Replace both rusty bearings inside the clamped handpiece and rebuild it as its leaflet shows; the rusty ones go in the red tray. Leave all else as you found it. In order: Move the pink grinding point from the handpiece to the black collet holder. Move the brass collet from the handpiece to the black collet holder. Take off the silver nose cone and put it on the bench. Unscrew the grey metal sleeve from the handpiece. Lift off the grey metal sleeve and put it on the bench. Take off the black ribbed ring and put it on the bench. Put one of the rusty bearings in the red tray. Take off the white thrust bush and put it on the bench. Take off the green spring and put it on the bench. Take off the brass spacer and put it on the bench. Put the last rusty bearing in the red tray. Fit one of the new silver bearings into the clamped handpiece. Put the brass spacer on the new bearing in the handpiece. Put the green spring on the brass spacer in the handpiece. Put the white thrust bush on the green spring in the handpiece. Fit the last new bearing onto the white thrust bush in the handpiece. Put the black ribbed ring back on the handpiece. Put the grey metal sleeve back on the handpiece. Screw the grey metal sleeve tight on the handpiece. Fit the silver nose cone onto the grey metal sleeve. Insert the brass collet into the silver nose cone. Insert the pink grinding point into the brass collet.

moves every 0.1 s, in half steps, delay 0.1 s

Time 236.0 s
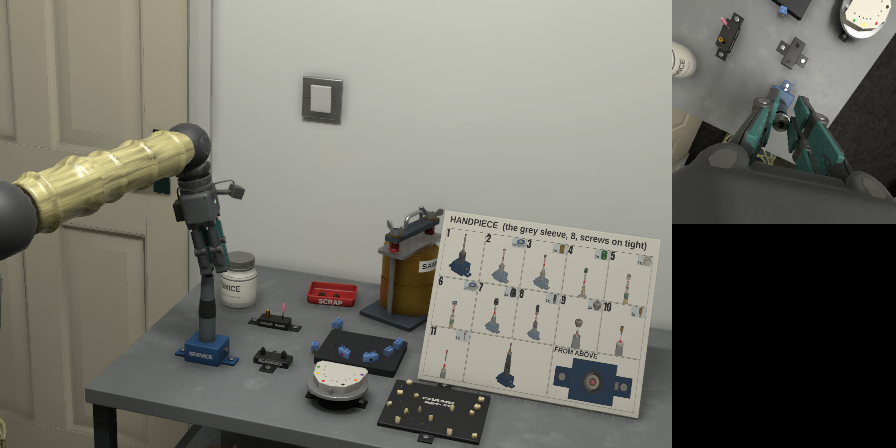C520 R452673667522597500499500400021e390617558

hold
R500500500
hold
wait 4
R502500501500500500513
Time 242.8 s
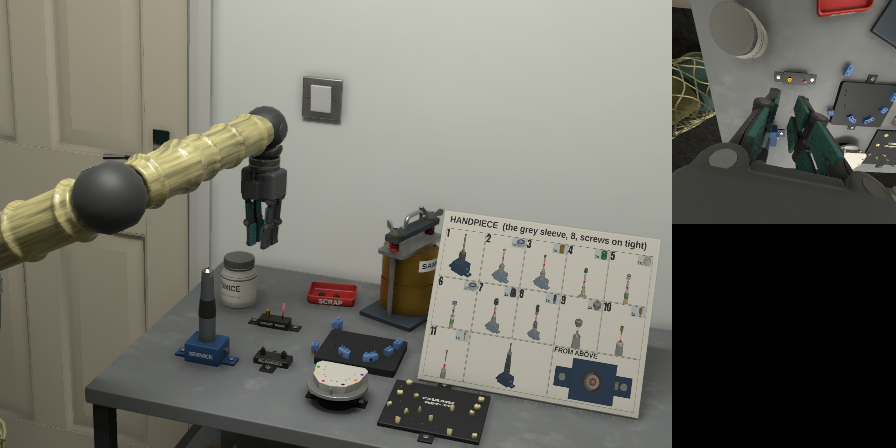C520 R473675708500600499590500457021e421620600

R507554517501464498500e521536508
R506558510500464500500e519536503
R503556508500462500500e516534499
R501558507502462501500e514534498
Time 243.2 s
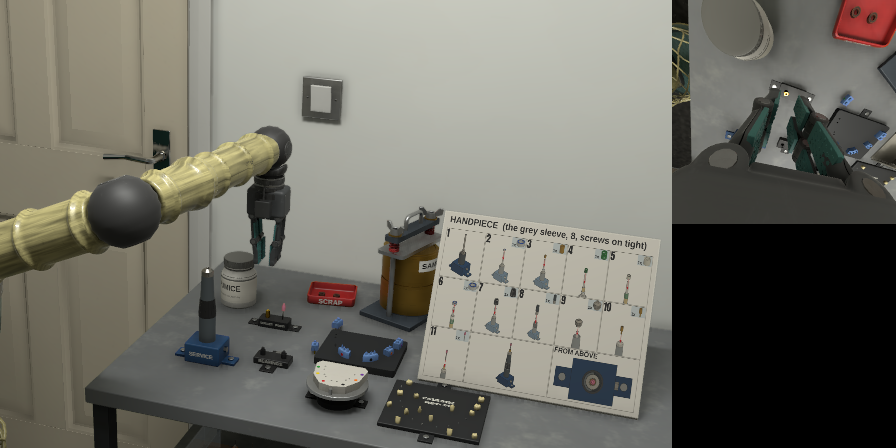C520 R475686712500600499598500482021e426627603

R501558503502464501500e512534495
R500556500501464498500e512534495
R499554502501464498500e512534495
R499552502500466500500e511532496
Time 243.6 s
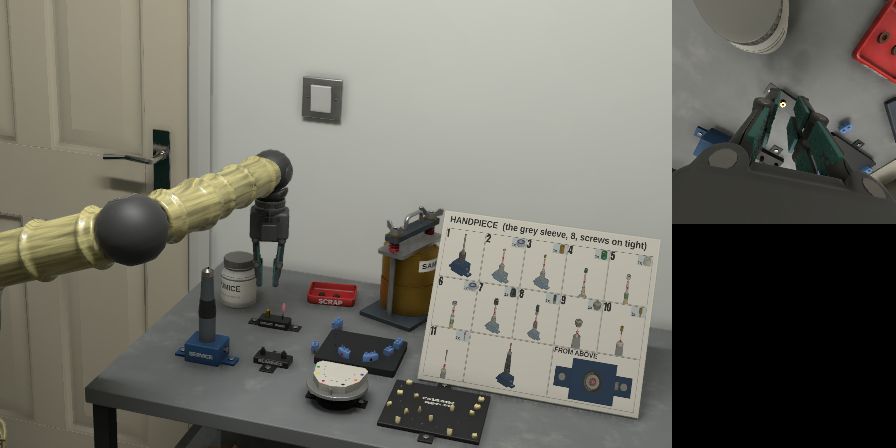C520 R475699713500600500599500510021e429635603

R500542500500476500500e508524497
R500528500500488500500e505516498
R498512499
hold
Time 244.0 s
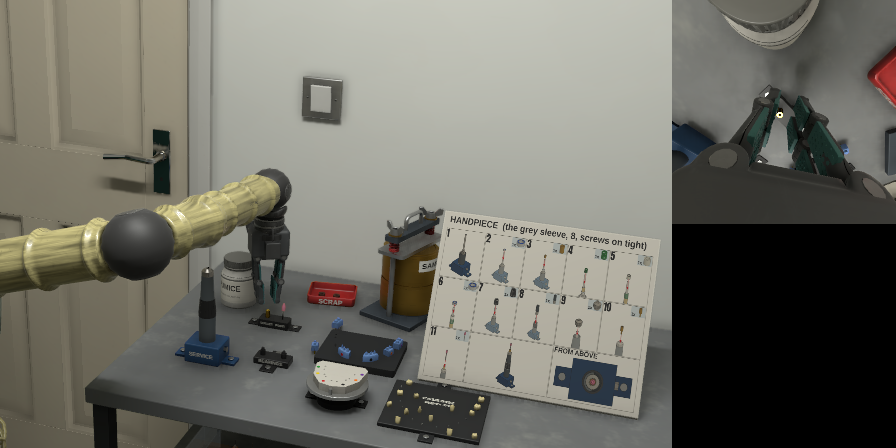C520 R475708713500600500596500528021e430640602

hold
R500512500
R501526503
R501530503
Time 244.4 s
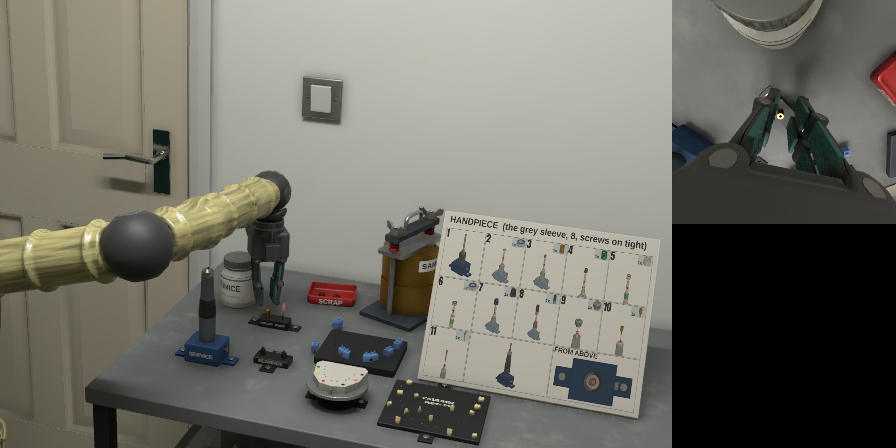C520 R475709713500600500596500528021e431641602

R500524500
R498512499
hold
hold
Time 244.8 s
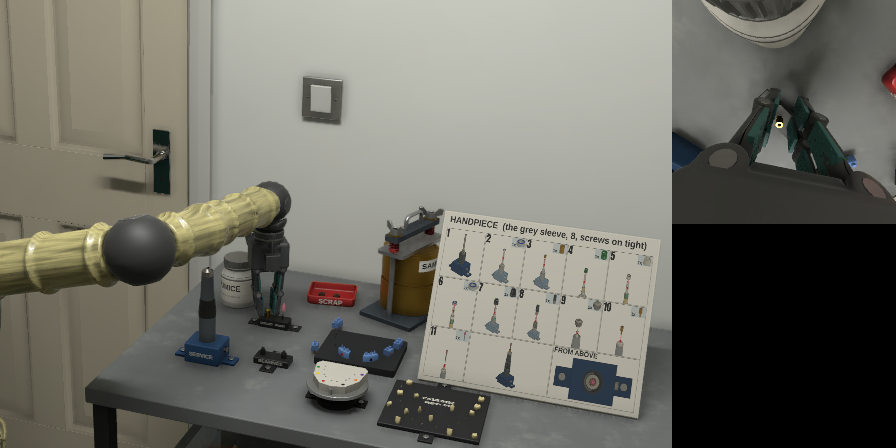C520 R475714713500600500596500528021e431642602

R499500502500500500479
hold
hold
hold
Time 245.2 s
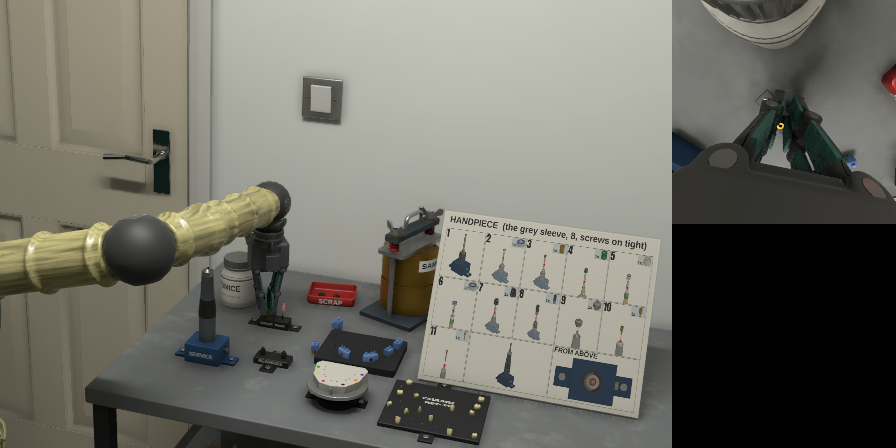C520 R475714713500600500596500528009e431642603

hold
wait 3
R500484500
R500466500500502500500e496490498
R500452500500510500500e494482499
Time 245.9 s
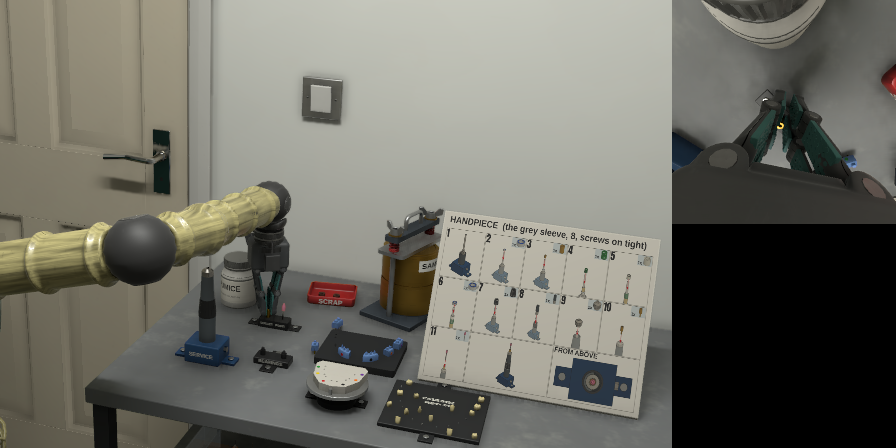C520 R475713713500600500596500528008e431642603

R498448499500520500500e491476500
R498446499500530500500e490470502
R498450499498536499500e490472502
R497450496498538499500
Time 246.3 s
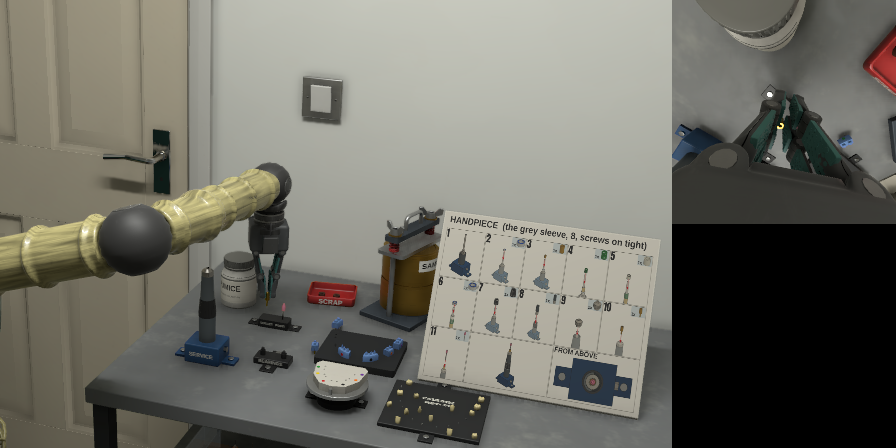C520 R475703713500600500599500515008e429637602

R496452494499538502500
R496450491500538500500
R494452490500538500500
R495454488498538499500e486474493
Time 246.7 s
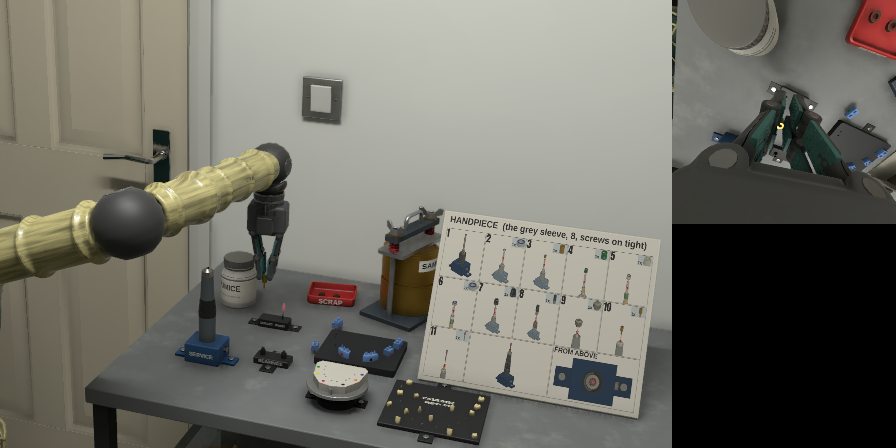C520 R475692711500600500599500486008e426630602

R493454487499538502500
R493454483499538502500
R492454480500538500500
R488456479498538499500e479474485
